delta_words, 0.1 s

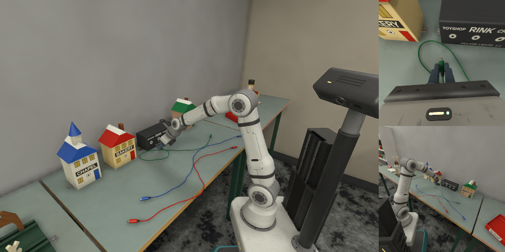R -163 610 1003, -53 80 27, 45 0 89, 13. Base. Camera 673, 1 42 91, 100 -2 0

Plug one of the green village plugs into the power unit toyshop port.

R left 10 down 5 away 32 cw 8 close 13 B500500500
